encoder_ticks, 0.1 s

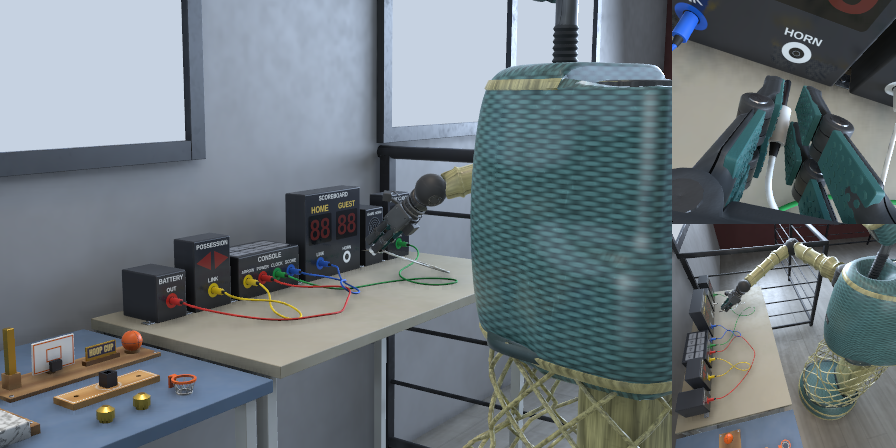R joints 93 62 71 107 47 38 56, 861 -326 98, 72 16 -68, 22 -98 0, 14. Torso joints 619. Base. Camera -850 1317 515, 74 -65 -15, -66 -75 0
3111,2753,2850,3265,2582,2482,2690,14,619,0,0,2048

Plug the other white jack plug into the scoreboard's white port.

3095,2732,2854,3241,2560,2484,2720,0,619,0,0,2048
